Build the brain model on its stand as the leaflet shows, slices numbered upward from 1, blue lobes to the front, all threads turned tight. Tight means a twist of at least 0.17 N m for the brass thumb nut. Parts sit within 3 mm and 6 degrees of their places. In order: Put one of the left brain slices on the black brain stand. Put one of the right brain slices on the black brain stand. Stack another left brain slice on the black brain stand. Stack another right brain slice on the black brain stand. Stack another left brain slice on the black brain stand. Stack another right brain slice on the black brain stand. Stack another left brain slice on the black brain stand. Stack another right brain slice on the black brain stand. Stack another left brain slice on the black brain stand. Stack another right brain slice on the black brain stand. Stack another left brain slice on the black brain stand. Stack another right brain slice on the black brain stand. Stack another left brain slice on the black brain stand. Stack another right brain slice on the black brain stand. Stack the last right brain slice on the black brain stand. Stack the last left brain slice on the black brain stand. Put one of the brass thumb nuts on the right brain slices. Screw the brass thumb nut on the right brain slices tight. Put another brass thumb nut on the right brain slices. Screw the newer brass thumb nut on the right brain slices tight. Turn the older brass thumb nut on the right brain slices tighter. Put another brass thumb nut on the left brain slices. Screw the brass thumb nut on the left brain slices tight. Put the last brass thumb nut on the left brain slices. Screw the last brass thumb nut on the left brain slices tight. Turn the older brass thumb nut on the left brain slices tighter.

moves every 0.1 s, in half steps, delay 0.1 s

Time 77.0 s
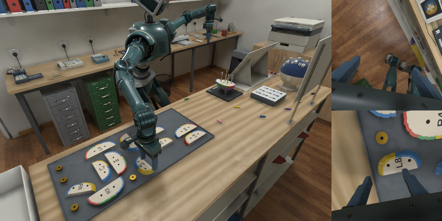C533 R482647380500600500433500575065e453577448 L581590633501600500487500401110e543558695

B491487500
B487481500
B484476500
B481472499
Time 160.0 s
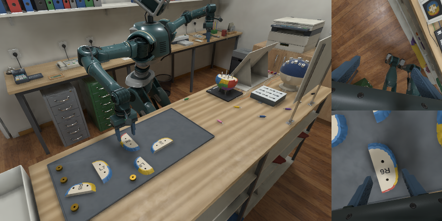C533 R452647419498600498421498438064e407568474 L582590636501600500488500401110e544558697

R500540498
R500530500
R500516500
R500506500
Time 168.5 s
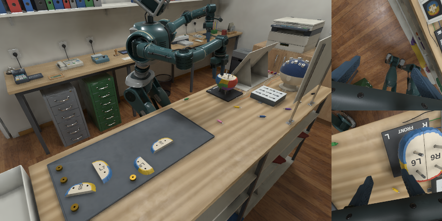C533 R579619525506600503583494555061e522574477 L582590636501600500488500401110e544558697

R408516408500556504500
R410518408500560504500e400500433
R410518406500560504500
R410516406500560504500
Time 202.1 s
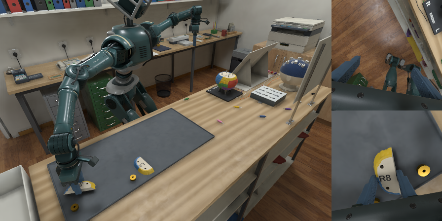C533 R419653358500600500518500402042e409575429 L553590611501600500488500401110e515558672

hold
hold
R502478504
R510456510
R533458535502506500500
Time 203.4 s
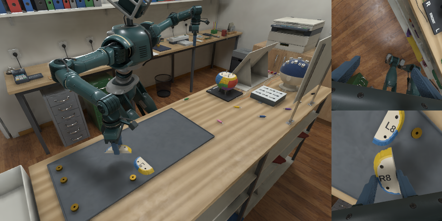C533 R452637393500600503495503400042e393570436 L553590611501600500488500401110e515558672

R591478596504518500500
R589478596504518500500
R589478596506518498500
R588478594506518498500
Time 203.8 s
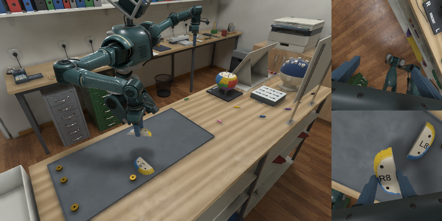C533 R473632414501600505481505402042e399571433 L553590611501600500488500401110e515558672

R588478594504516498500
R588478594504516500500
R586476594504518500500
R586476594504518498500
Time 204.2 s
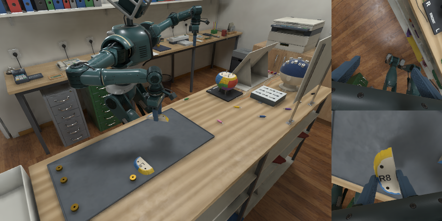C533 R492627435502600508469508405042e414573427 L553590611501600500488500401110e515558672

R588476594502518498500e602504487 Le500502500
R588478594502518498500e608498495
R588476592504518498500e612498505
R586478592504518498500e612496513
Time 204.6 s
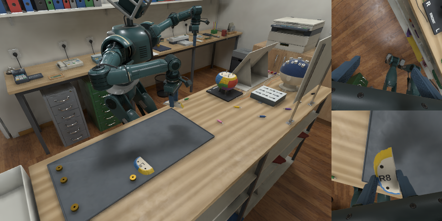C533 R512622456505599509457510411042e436574425 L553590611501600500488500401110e515558672

R586478592504518498500
R588478594504518498500
R588476592502518496500
R588476592502516496500
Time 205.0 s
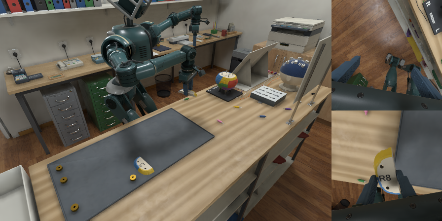C533 R532617477507599511445513418042e462573430 L553590611501600500488500401110e515558672

R586478594502516496500
R588482594502518496500e592480570
R588486594504518496500e586480578
R588494594504518496500e582490588
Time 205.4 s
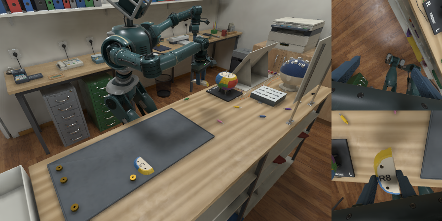C533 R552612497510599511435515426042e485570444 L553591611501600500488500401110e515559672

R588502592502518496500e572498592
R580508582502518496500
R570510572502516496500
R555510553502512498500
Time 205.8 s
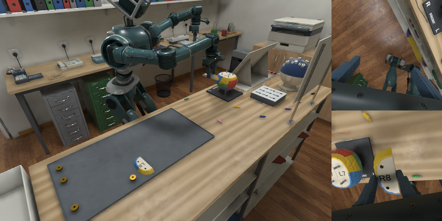C533 R570613517513599511425517436042e502569464 L553590611501600500488500401110e515558672

R539506535500508498500
R520504515
R506500504500500498500
hold
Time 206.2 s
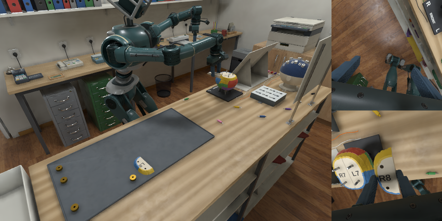C533 R577614524514598511422518440042e507569476 L553590611501600500488500401110e515558672

hold
B501501500
B503504500
B507510500
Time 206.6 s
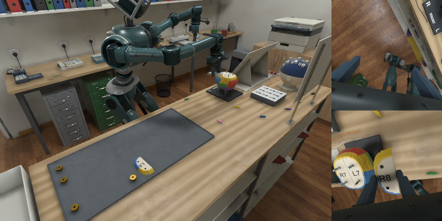C533 R577614524515598511423518439042e507569476 L553590611501600500488500401110e515558672

B511517500
B516524500
B519529501
B521531501
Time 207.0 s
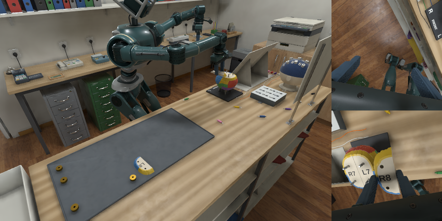C533 R585614530515598511423519439042e514569481 L561590617501600500488500401110e521558678

B521532500
B521531500
R500500500 B520529500
B517525501
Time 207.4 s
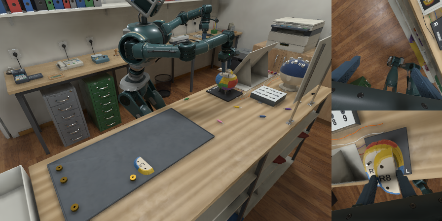C533 R599614541515598511423518439042e527569492 L574590628501600500488500401110e535558688

B513520500
B509514500
B504506500
hold
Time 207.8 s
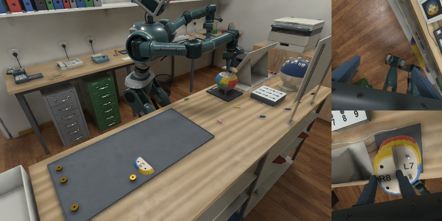C533 R606614548515598511423518439042e536569499 L582591635500600500488500401110e543558695

hold
hold
hold
hold
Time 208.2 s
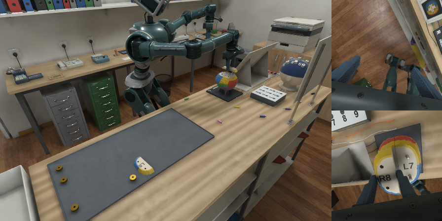C533 R606614547515598511423518439042e536569499 L581590634501600500488500401110e543558695

hold
hold
R498504498
R496508496
R496510496
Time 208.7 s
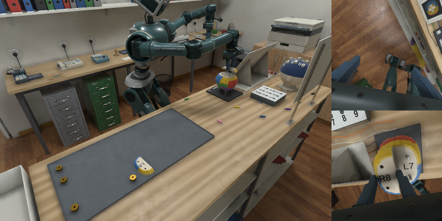C533 R606615547515598511423518439042e536569499 L582590634501600500488500401110e543558696

R498510498
R500512500
R500512500
R500512500
